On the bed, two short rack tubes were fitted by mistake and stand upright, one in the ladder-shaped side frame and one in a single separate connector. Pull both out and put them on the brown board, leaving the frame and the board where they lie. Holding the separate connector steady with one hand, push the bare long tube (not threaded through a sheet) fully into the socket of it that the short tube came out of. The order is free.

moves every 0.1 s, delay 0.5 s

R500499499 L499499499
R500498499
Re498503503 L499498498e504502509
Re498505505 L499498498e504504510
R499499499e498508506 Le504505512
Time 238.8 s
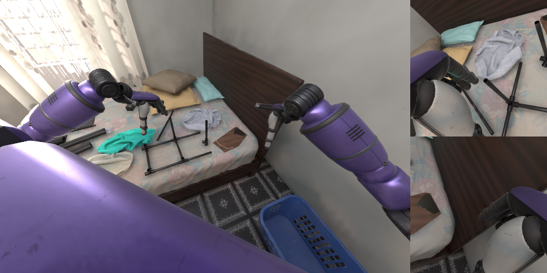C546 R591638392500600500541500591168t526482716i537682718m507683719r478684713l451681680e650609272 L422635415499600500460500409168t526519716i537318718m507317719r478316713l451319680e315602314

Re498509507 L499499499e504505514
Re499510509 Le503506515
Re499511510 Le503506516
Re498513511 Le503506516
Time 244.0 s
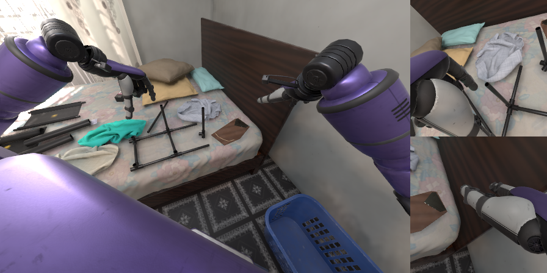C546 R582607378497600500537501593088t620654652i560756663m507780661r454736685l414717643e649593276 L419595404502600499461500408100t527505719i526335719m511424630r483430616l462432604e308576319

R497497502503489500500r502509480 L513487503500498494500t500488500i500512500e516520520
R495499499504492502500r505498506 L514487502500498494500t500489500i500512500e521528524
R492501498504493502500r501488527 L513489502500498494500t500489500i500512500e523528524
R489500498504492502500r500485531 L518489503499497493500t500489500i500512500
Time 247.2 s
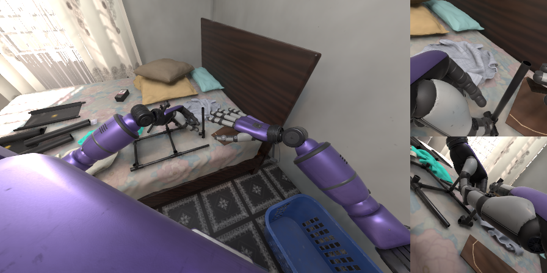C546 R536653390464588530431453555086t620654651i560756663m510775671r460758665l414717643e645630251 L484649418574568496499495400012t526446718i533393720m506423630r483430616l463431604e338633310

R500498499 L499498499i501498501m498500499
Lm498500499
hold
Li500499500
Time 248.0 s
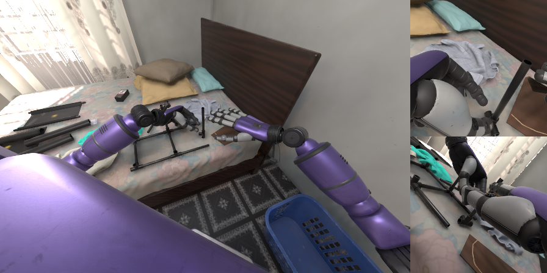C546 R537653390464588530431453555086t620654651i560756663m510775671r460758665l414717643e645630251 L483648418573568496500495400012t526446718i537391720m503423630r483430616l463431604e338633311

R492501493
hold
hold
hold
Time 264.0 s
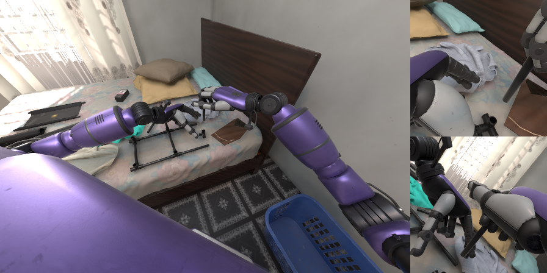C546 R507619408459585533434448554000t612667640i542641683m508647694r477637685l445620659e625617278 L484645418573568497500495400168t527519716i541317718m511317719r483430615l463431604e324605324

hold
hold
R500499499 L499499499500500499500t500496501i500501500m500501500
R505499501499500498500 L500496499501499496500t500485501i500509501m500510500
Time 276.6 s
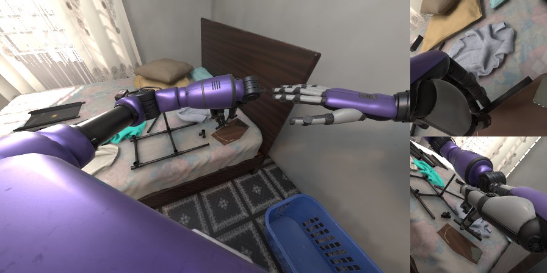C546 R602600360468591525429460557085t620654651i560756663m510775671r460759664l414717643e682602225 L530650427499600498564499424009t526435717i542400720m511400719r483425598l461427589e435578376

L499508499e505500499
hold
hold
hold
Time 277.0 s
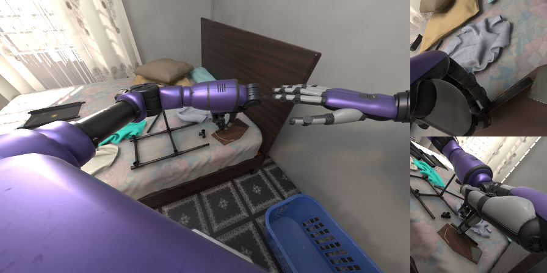C546 R602600360468591525429459557085t620654651i560756663m510775671r460759664l414717643e682602225 L531657427497600498565500424009t526436717i542400720m511400719r482425598l461427589e437574377

L500500499
hold
hold
L500500499
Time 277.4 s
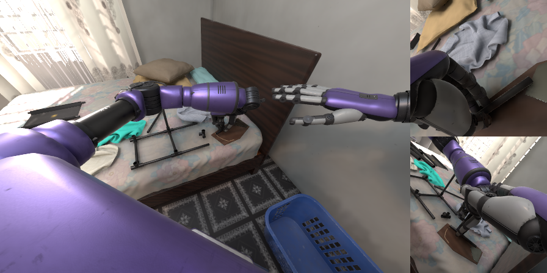C546 R602600360468591525429459557085t620654651i560756663m510775671r460759664l414717643e682602225 L531660427497600498565500424009t526436717i542400720m511400719r482425598l461427589e437573377

L500502499t503479493i497513495m500510495
Lt501491497i499505498m500504498
Lt500501500i500499500m500499500l500500501
L499501499t500501500i500498500m499498500l500500501
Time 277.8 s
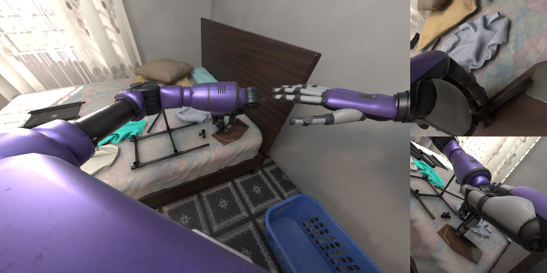C546 R602600360468591525429459557085t620654651i560756663m510775671r460759664l414717643e682602225 L531661427497600498565500424009t526436717i542400720m511400719r482425598l461427589e437573377

Lt500502500i500496500m500497500l501500500
Lt500503500i500495500m500496500l501500500
Lt501509500i500489500m500491500r501503504l502503504
Lt501511500i500489500m500494500r500502505l501502504
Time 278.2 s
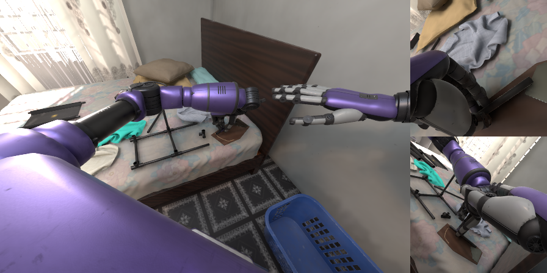C546 R602600360468591525429459557085t620654651i560756663m510775671r460759664l414717643e682602225 L531661427497600498565500424011t526437718i542400720m511399719r482425598l461427589e437574377

Lt501510500i500491500r500503511l502503509
Lt500507500r500501507l500501506
Lt500503501i500495501r500502511l501502509
L499493498t500495500i499500500m500502499r500501506l501501505
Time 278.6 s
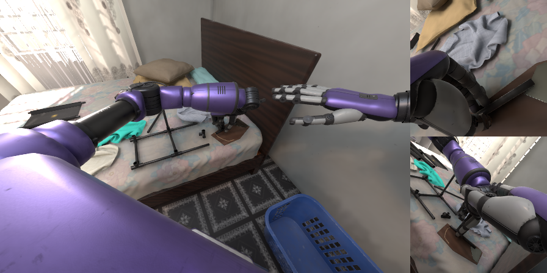C546 R602600360468591525429459557085t620654651i560756663m510775671r460759664l414717643e682602225 L531661427498600498565500424017t526439717i542396719m511395719r482425598l461427590e437574377

L499485498t501487498i499504499m500505498r500500499l502500500e506490501
L500474499t501480495i499510498m500508497r500500495l502499495e507473503
L500468500r500500495e509463503
L500470500t499509502i501499501m500495502r500500505l500500504e509464502
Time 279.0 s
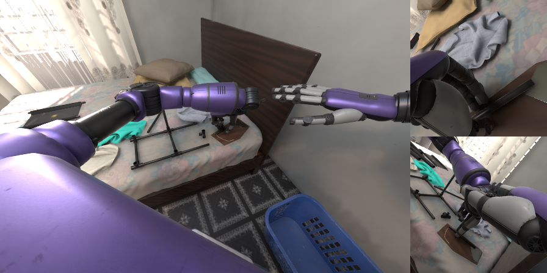C546 R602600360468591525429459557085t620654651i560756663m510775671r460759664l414717643e682602225 L531661427498600498565500424034t526449717i541387719m511390719r482428609l462431599e437574377

L500478499t499515504i501496502r500500504l500501503e510472500
L500488500r500500504l500500503e510486499
Lr500500502l500500502e509497498
hold
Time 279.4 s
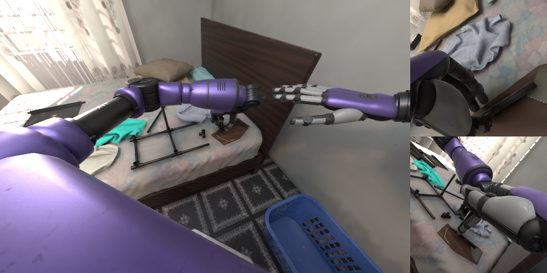C546 R602600360468591525429459557085t620654651i560756663m510775671r460759664l414717643e682602225 L531654427498600499565501424012t527433714i540393718m511396717r483429610l463431599e436563379

hold
hold
Lt500505502i500493502m500503498l501500500
Lt499524504i497472505m498521480
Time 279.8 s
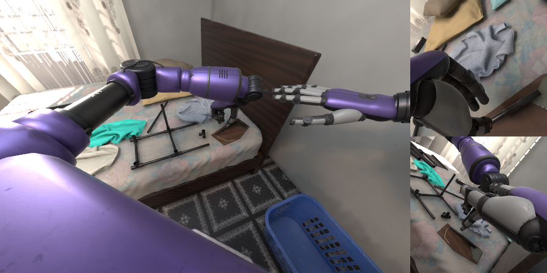C546 R602600360468591525429459557085t620654651i560756663m510775671r460759664l414717643e682602225 L531646427498600498565500424029t526445717i541390719m511390719r483429614l463432602e437553379

Lt499548503i494454503m498536447
Lt500557499i488444497m500528426
Lt501542496i491458493m502505441
Lt501526495i492477494m502498469
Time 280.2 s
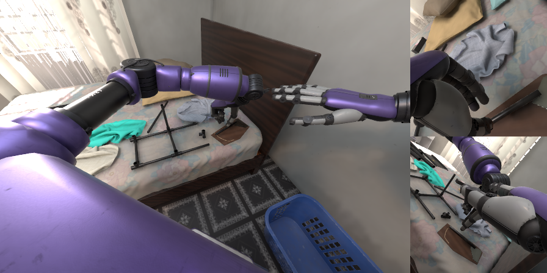C546 R602601360468591525429459557085t620654651i560756663m510775671r460759664l414717643e682602225 L531647427497600498565500424030t526446717i541390720m511390719r483429616l462432604e437553379

Lm501499489
hold
hold
hold
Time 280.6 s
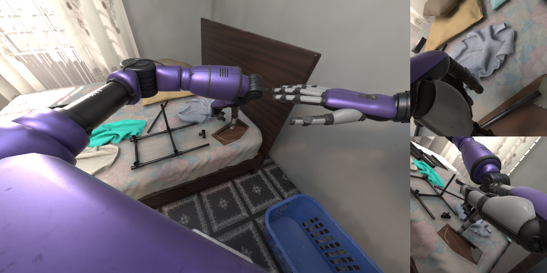C546 R602601360468591525429459557085t620654651i560756663m510775671r460759664l414717643e682602225 L531647427497600498565500424096t526502720i532331722m509427649r483429616l463432604e437553379

hold
hold
hold
Le505518498
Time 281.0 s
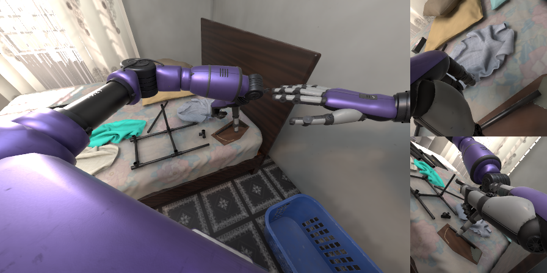C546 R602601360468591525429459557085t620654651i560756663m510775671r460759664l414717643e682602225 L531647427497600498565500424121t526518716i527318717m511424630r483429616l463432604e437553379

Le504530498
Le504534497
Le505534495
Le506532494
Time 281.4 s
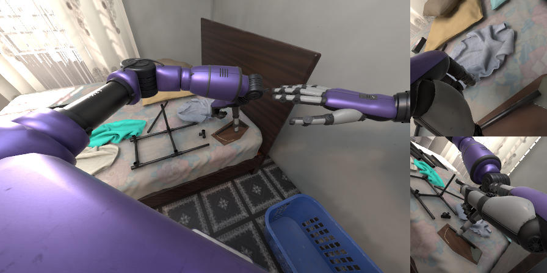C546 R602601360468591525429459557085t620654651i560756663m510775671r460759664l414717643e682602225 L531647427497600498565500424122t526519716i527318717m511424630r483429616l463432604e437553379

Le507531494
Le507532493
Le508529493
hold
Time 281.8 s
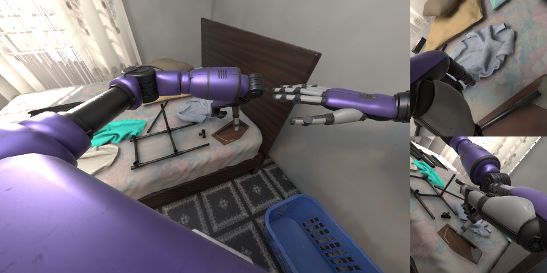C546 R602600360468591525429460557085t620654651i560756663m510775671r460759664l414717643e682602224 L531646427497600497565499424122t526519716i527318717m511424630r483429616l463432604e436564378

hold
hold
hold
hold
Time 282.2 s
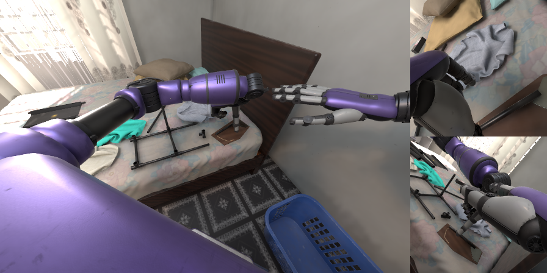C546 R602601360468591525429460557085t620654651i560756663m510775671r460759664l414717643e682602225 L531646427497600497564499424122t526519716i527318717m511424630r483429616l463432604e436575377

hold
L496487498501500499500t500493501i500509502
L492475498t500490501i500512502e494484504
L488460498501501498500t500491501e488468508
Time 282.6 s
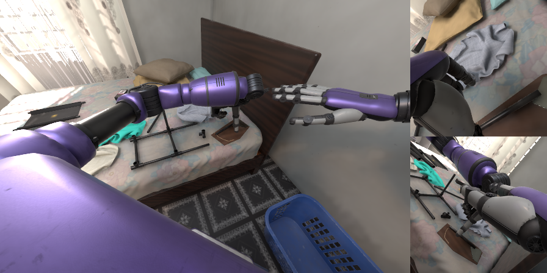C546 R602600360468591525429459557085t620654651i560756663m510775671r460759664l414717643e682602225 L531646427497600498565500424122t526519716i527318717m511424630r483429616l463432604e436576376

L486451498500501498500t500493500i500506500e485460508
L484447498499501498500t500494500i500505500e485459506
R498500500 L484446498499501498500t500494500i500505500e486458504
R489503503 L484445498499501499500t500494500i500505500e487453503
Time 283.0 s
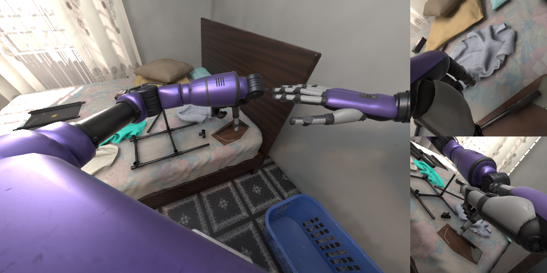C546 R602600360468591525429460557085t620654651i560756663m510775671r460759664l414717643e682602225 L530643426498600499565500424114t527514717i527324719m511424630r483429616l463432604e434573377

R478509506 L483446498499501499500t500494500i500505500e486446501
R466515511501499500500 L479448498499501498500t500494500i500505500e479440497
R457515514502498500500 L474449497500502497500t499494500i499506500e473446494
R452516515502498500500 L465454496501502496500t499494500i499505500e462462493
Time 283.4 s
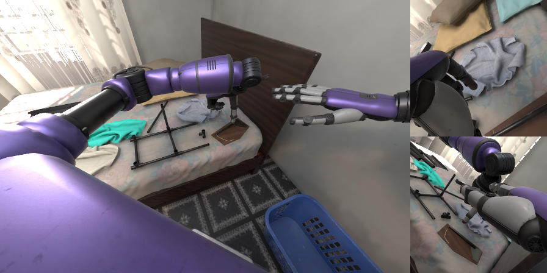C546 R602601360468591525429459557085t620654651i560756663m510775671r460759664l414717643e682602225 L524624426502600502563500422099t527504717i527334719m511424630r483429616l463432604e423555381

R451519516502498501500 L456467495500502496500t500494500i500505500e450482493
R451521516502498501500 L449481494500503495500t500495500i500505500e442498492
R451518516 L446488493501503495500t500495500i500505500e438508490
R452516515503499501500 L444493492502502495500t500495500i500505500e437511486
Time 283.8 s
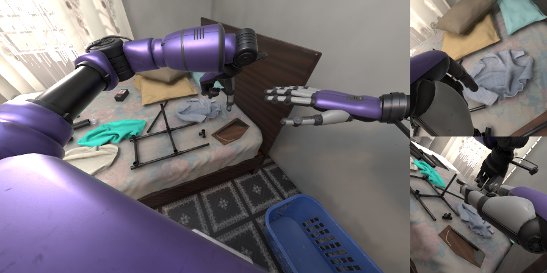C546 R591605364467591524428459557085t620654651i560756663m510775671r460759664l414717643e676606232 L516602425506600505562500421088t527496717i527340719m511424630r483429616l463432604e410529380

R454519515503499501500 L446499493501502495500t500495500i500505500e439515483
R455517515503499502500 L447499494501502495500t500495500i500505500e441515479
R454517513503498502500 L447500493501502496500t500495500i500505500e444516476
R455516515 L449500494501502496500t500495500i500505500e447516473
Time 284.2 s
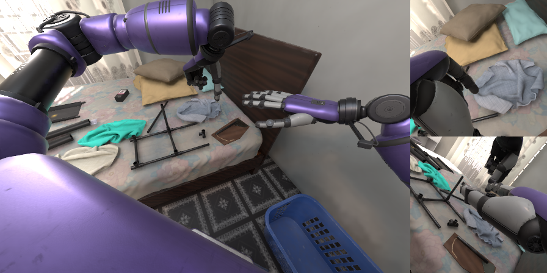C546 R570614371466591523427459554085t620654651i560756663m510775671r460759664l414717643e667612243 L497590424514599509558499418078t526489717i526347719m511424630r483429616l463432604e383524375

R456518514503499501500 L449500494501502496500t500496500i500505500e447519469
R457518514 L449500494502502495500t500496500i500505500e448519464
R457516513503499502500 L450499494502502495500t500496500i500505500e450516460
R458516513 L451500493502502495500t500496500i500505500
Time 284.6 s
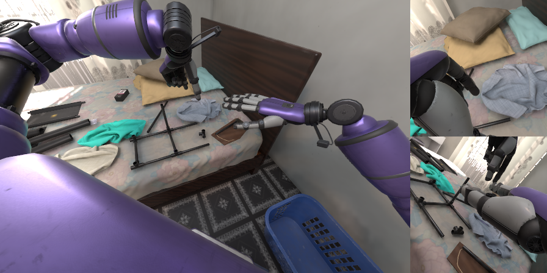C546 R550622378465591522425458552085t620654651i560756663m510775671r460759664l414717643e656617253 L475589421524596513554498416068t526483717i526354719m511424630r483429616l463432604e353530364

R459516514503500502500 L453500494502502495500t500496500i500505500
R459516513503499501500 L453500494502502495500t500496500i500505500
R460516513503499501500 L453500494502501495500t500496500i500505500
R460515513 L453501494503501495500t500496500i500505500
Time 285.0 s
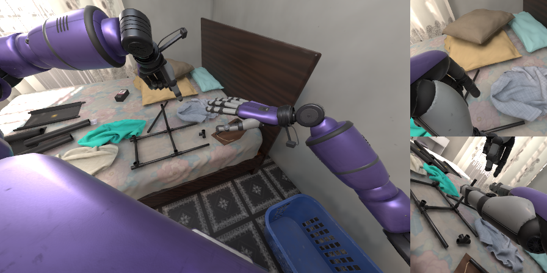C546 R531630385464590522424457550085t620654651i560756663m510775671r460759664l414717643e644620262 L454589419532593516550498413060t526478717i526360719m511424630r483429616l463432604e327538345

R459516513503500502500 L454509494503502494500t500496500i500505500
R456517514 L457521495503502494500t500496500i500505500e474515445
R455519515503500501500 L465533497504502494500t500496500i500505500e481514453
R455519514503499501500 L480545499504501494500t500496500i500505500e490508470
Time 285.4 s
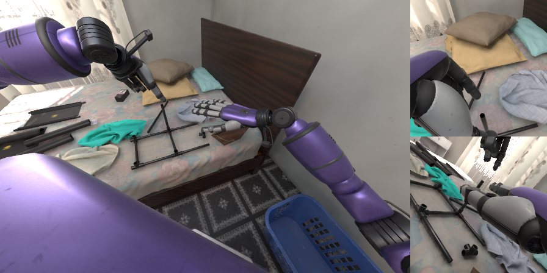C546 R513638391462590521423456547085t620654651i560756663m510775671r460759664l414717643e630623270 L434590417539590518546498411052t526473717i526366719m511424630r483429616l463432604e307546321

R459514514e467501511 L493551500503500495500t500495500i500505500e497503490
R469511510503501501500e480495510 L502554501502500497500t500494500i500505500e502500508
R481507506e492495506 L506553502502499498500t500493500i500505500e505498518
R492501502503501502500e498500501 L508553501502499498500t500493500i499505500e507498524
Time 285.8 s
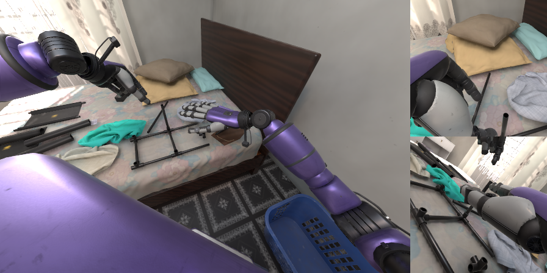C546 R495646397460589520423455545085t620654651i560756663m510775671r460759664l414717643e615625277 L415595415547586520542499409044t526468717i527372719m511424630r483429616l463432604e294552293

L509553501501499498500t500493500i499505500e507499529
L508552502501500498500t500494500i500506500
L507545501501500498500t500495500i500506500
R500499499 L505534500t500496500i500506500
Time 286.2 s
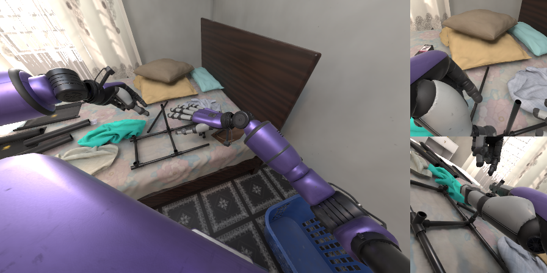C546 R479653403460590520422455543085t620654651i560756663m510775671r460759664l414717643e606621282 L414618416553582522539499408035t526462717i527378720m511424630r483429616l463432604e293553288

L504521500501499499500t500497500i500506499
L503509500t500497500i500507499
L501502500t500496500i501506500m499500500
Lt500496500
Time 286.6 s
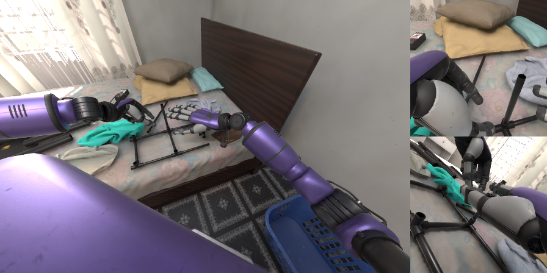C546 R478652403459588522423453543085t620654651i560756663m510775671r460759664l414717643e607622282 L417640417556580523537500407023t526453717i527384720m511424630r483429616l463432604e295553294

Lt500496500i501504500
Lt500496500i501505500
L500499499t500496500i501505500
Lt499496500i500505500
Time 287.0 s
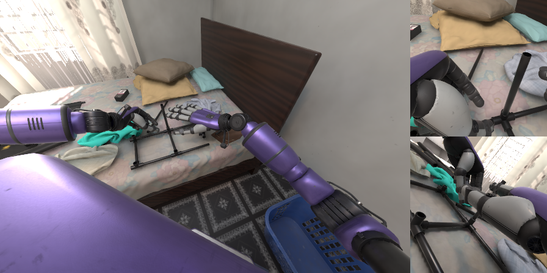C546 R478652403459588523423453543085t620654651i560756663m510775671r460759664l414717643e607622282 L418647418558578524538500407016t526450718i527391719m511424630r483429616l463432604e296553297

Lt500496500i500505500
Lt500496500i500505500
Lt500496500i500505500
Lt500496500i500505500m501500500
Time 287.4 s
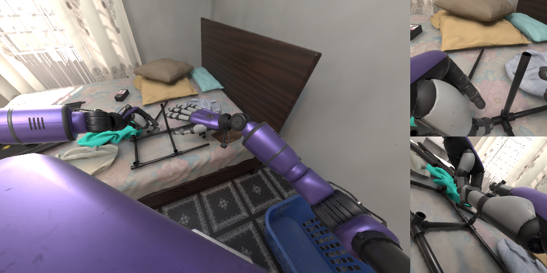C546 R478652403459588522423453543085t620654651i560756663m510775671r460759664l414717643e607622282 L418648418557578524538500408007t527444718i529397720m510424630r483429616l463432604e296553297

Lt500496500i500505500
Lt500496500
Lt500496500
Lt500495500
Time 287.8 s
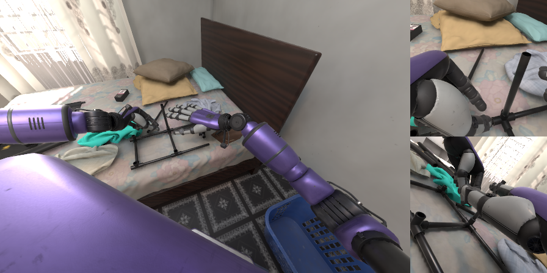C546 R478652403459588522423453543085t620654651i560756663m510775671r460759664l414717643e607622282 L418648418557578524538500408000t527439718i529403720m510424630r483429616l463432604e296553297

Lt500495500
Lt500495500
Lt500497499i501504499m500500498r500500498l500500499
Lt500497498m500500495r500500495l500499496
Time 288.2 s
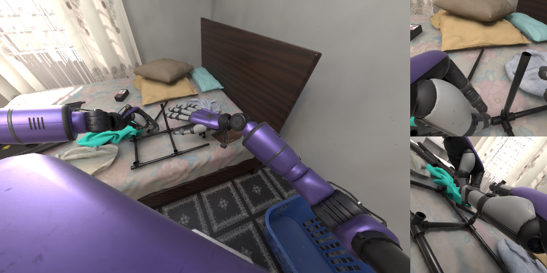C546 R478652403459588522423453543085t620654651i560756663m510775671r460759664l414717643e607622282 L418648418557579524538500408000t527434718i529408720m511424630r483429616l463432604e296553297

Lt500497499m500500494r500500495l501499495
R499499500 L500500500t500496499m500500495r500500495l501499496
R492499504e492491508 L507503503m500500495r500499496l501499497
R483499509e488482515 L514508506m500499496r500499496l500499497
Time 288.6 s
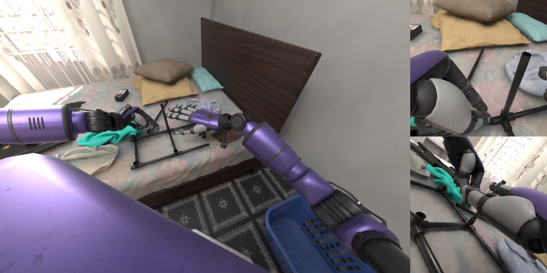C546 R478652403459588522423453543085t620654651i560756663m510775671r460759664l414717643e607622282 L418648418557578524538500408000t527430718i529407720m511424630r483429616l463432604e296553297

R478498512e485478518 L519511508r500499497
R478499511e484479518 L520512507
R479498510e485481515 L515510505t500497499r499499499
R480497508e485483513 L508510502
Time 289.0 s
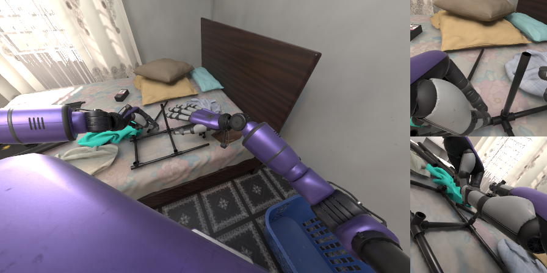C546 R477652404459588522423453543085t620654651i560756663m510775671r460759664l414717643e606621283 L419648418557578524538500408000t527431718i529408720m511424623r483429610l463430599e296553299

R481497508e484485512 L502510500m500500499
R481498508e483486511 L500510499
R481499507e481487510 L499510499i500503499
R480498507e479488509 L499510499
